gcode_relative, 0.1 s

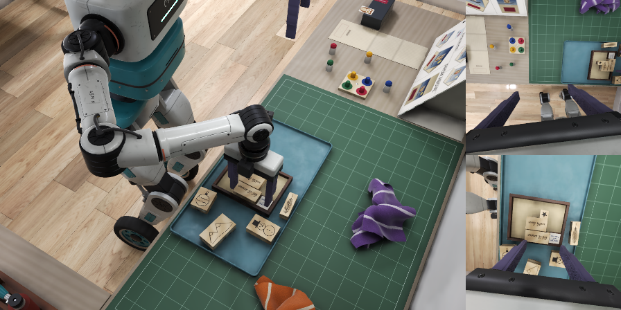R 491 -311 893, 0 0 -100, 98 -19 0, 87. L 470 102 1119, 0 0 -100, 0 -100 0, 128. Camera 667 -908 1865, -21 56 -80, 94 35 0

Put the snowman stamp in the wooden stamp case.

T1 G91 G1 X14.5 Y-16.4 Z-1.5
